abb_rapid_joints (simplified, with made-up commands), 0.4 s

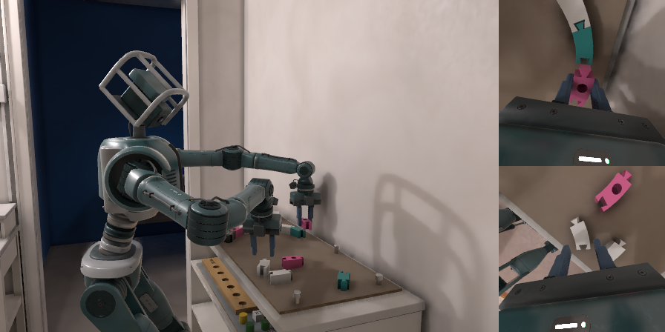R joints 71 57 -74 120 -98 81 -6, 408 -182 85, 9 21 -97, 92 -39 0, 44. L joints 90 8 -101 38 99 -83 -54, 627 116 80, 0 0 -100, 100 10 0, 32. Torso joints 398. Base. Camera 192 -1317 512, 15 98 -14, 99 -15 0
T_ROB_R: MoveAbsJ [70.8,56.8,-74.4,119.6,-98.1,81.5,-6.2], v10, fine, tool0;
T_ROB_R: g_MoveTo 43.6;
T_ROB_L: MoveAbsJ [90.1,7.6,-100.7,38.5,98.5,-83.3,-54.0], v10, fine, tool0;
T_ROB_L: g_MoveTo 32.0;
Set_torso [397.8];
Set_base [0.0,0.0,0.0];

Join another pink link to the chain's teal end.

T_ROB_R: MoveAbsJ [67.7,56.0,-76.1,118.7,-101.8,78.6,-6.3], v80, fine, tool0;
T_ROB_L: MoveAbsJ [87.8,7.6,-100.7,37.9,97.4,-81.4,-54.4], v60, fine, tool0;
T_ROB_L: g_MoveTo 22.0;
